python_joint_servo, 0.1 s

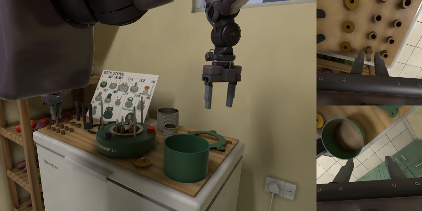R joints 126 59 -133 107 -75 14 86, 456 -324 243, 0 0 -100, 74 -68 0, 69. L joints 92 63 -125 74 -57 9 17, 475 480 66, 0 0 -100, -100 -5 0, 22. Torso joints 854. Base. Camera -220 -451 407, 86 44 -25, 46 -89 2
right.servo_j([2.207, 1.028, -2.313, 1.873, -1.303, 0.247, 1.502])
right.gripper.move(0.069)
left.servo_j([1.598, 1.093, -2.177, 1.294, -1.003, 0.163, 0.294])
left.gripper.move(0.022)
torso.move(0.854)
base.move(0.000, 0.000, 0.000)

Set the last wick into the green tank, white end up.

left.gripper.move(0.010)
